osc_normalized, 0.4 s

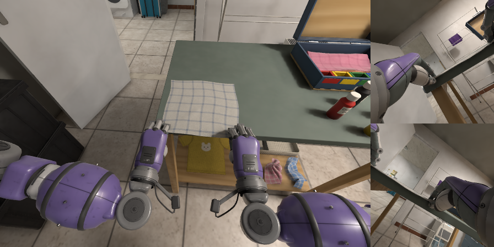R 457 -109 -1, 82 4 -57, 57 3 82, 1, tips 15 48 123, 21 63 125, 4 65 125, -12 59 121. L 457 90 -1, 82 -4 -57, -57 3 -82, 0, tips 15 -48 124, 21 -62 126, 4 -62 125, -12 -59 121. Base. Head 5 52. Camera 189 7 395, 61 5 -79, 9 -100 0

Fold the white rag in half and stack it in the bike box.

[0.004, 0.001, 0.037, 0.000, 0.000, 0.000, 1.00, -0.001, -0.029, 0.012, 0.004, 0.014, 0.005, 0.000, 0.012, 0.006, 0.001, 0.012, 0.005, 0.000, 0.002, 0.037, 0.000, 0.000, 0.000, 1.00, 0.000, 0.005, 0.000, 0.001, 0.004, -0.003, 0.000, 0.006, -0.001, 0.000, 0.000, 0.000, 0.000, 0.000, 0.000, 0.000, 0.000]
